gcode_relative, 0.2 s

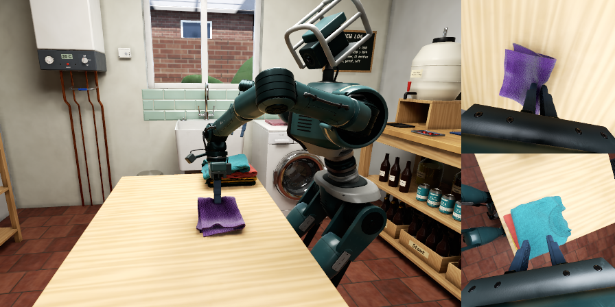R 312 -216 1010, 25 26 -93, 97 -12 22, 34. L 436 136 867, 1 20 -98, -1 -98 -20, 9. Base. Camera 522 937 1230, -15 -95 -26, -99 15 1

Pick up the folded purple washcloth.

T2 G91 G1 X-1.0 Y5.5 Z21.0 A-1.7 B0.0 C0.0 S4.0
